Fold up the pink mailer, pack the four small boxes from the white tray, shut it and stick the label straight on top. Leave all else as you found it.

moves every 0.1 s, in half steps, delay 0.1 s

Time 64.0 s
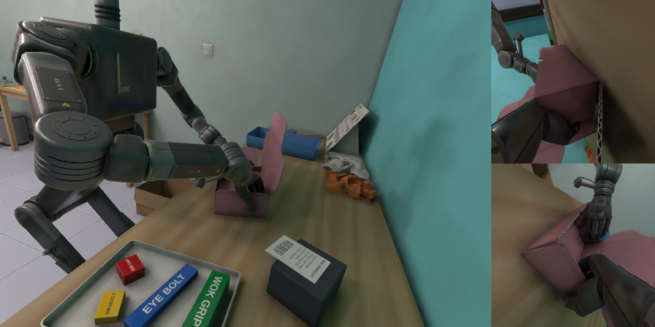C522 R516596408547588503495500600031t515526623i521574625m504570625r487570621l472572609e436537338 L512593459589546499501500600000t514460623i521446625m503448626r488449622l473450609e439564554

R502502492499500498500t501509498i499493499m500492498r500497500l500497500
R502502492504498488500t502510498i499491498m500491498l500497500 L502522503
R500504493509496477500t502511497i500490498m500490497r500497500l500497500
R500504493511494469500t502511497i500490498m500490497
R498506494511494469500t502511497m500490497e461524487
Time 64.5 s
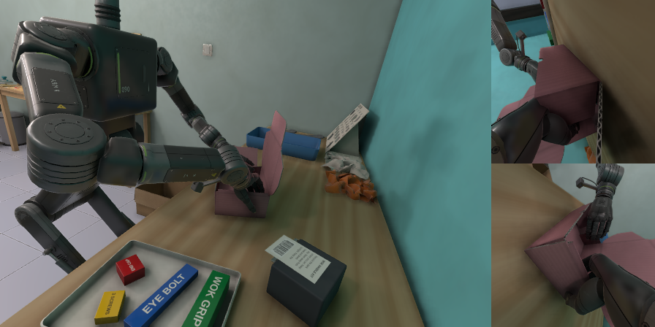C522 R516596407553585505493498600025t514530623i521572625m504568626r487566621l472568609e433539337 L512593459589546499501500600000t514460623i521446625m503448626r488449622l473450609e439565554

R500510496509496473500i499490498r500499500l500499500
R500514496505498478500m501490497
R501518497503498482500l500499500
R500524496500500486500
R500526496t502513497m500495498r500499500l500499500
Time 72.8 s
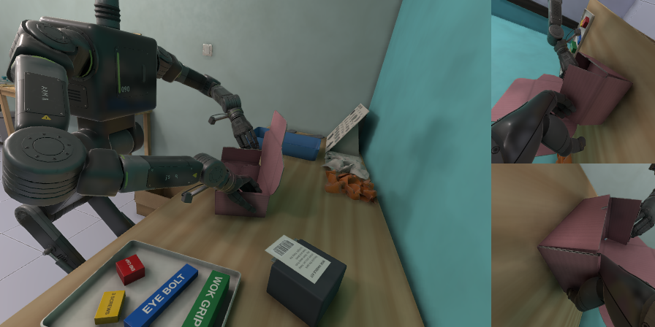C522 R516598406572569493503507600004t513538622i521557623m504558625r488558621l473558609e426544335 L511576470555583490501511599052t515486624i521421625m504419625r487419622l473418610e455527570

L502538444517488501500
L503552456513492501500i501492501m500501500
L502564470510494501500i501491501
L502552485i501493501
L501530494
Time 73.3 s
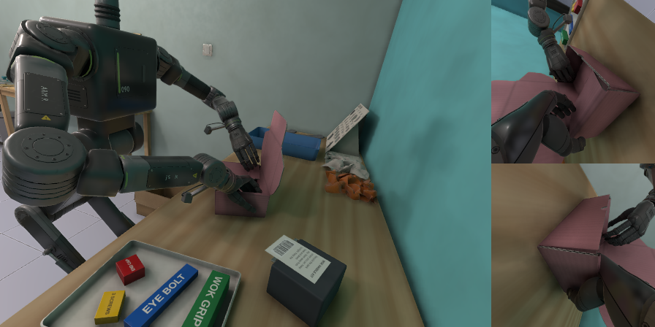C522 R516598406572569493503507600004t513538622i521557623m504558625r488558621l473558609e426544335 L511586460555584503493501600053t515486624i521418625m504420625r487419622l473418610e463540558

Li501499500
Li501501500
Li501502500
L502504499501500502500t500496500i500498500m500504500r500504500l500502500
L504514495502500503500t500495500i500499500m500505500r500505500l500503500
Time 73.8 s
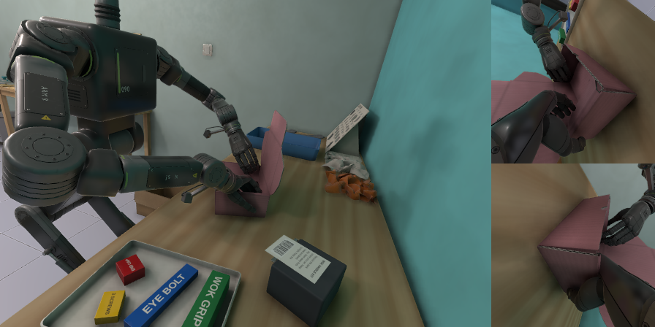C522 R516598406572569493503507600004t513538622i521557623m504558625r488558621l473558609e426544335 L511588459555584503493500600053t515486624i521417626m504420625r487419622l473418610e463542556

L505522492500500504500m500505500r500505500
L507524496500500507500t500496500m500505500r500505500l500503500
L506520501499500510500t500496500m500499500r500505500l500503500
L503516505i500502500m501500500r500500499
L503516505500500507500t501494499i500504500r500498500
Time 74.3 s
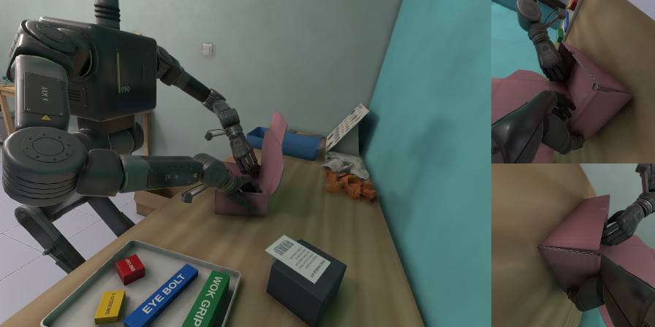C522 R516598406572569493503507600004t513538622i521557623m504558625r488558621l473558609e426544335 L512592459550586503493500600046t514481624i521415626m504425625r487427622l473423610e464543555

L503516505500500507500i500503500m500502500
L503514505
L502512506t501494499i500504499m500504499r500502500l500502500
L502510506t501493499m500505499r500503500
L502510506t500493499i500505500l500502500
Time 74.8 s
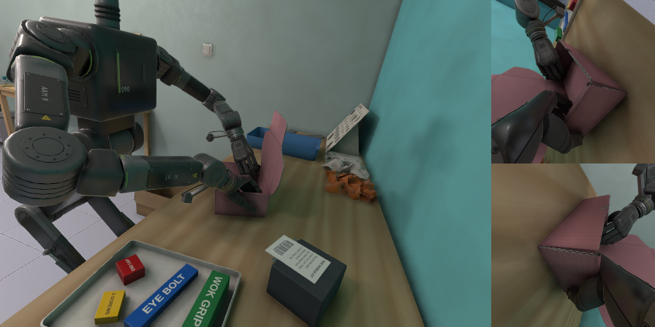C522 R516598406572569493503507600004t513538622i521557623m504558625r488558621l473558609e426544335 L512595460548588503493500600038t515476623i521420625m504426625r487426622l473424610e464542555

L503508505t500493499i500504500m500506500r500503500l500502500
L503506505t501492499i500505500m500506500l500502500
L503504505t501491498i500505499m500506499r500503500l500503500
L502502506t501490498i500505499m500507499r500503500l500503500
L502502506499500498500t501490497i500505499m500507498r500503500l500503500
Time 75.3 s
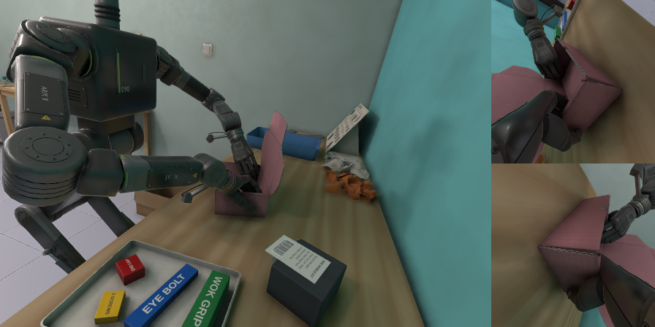C522 R516598406572569493503507600004t513538622i521557623m504558625r488558621l473558609e426544335 L512596462547588503493500600026t514469623i521426625m504430625r487430622l472428610e463542556

L500502504496504486500t502490498i500505500m500508498l500503500
L501504502494506475500t502490498i500505500m500509498r500502500
L499504503494506468500l500502500
L499508503494506468500t502490497i499506499m501510497r500502500l500502500
L501512502494504473500t502489497i499506499r500503500l500503500
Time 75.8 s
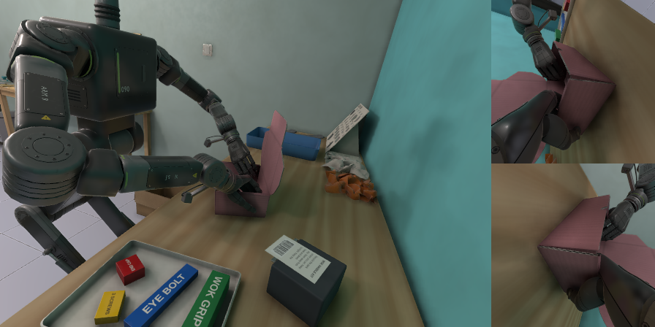C522 R516598406572569493503507600004t513538622i521557623m504558625r488558621l473558609e426544335 L512596463560580498497504600020t514466623i521429625m504433626r488433622l472431610e458544559

L501518502498502478500
L501522502499500484500i500507499m500510497
L501524502502500489500m500510496
L501524502503500493500
Lt503487497i500506499m500507498
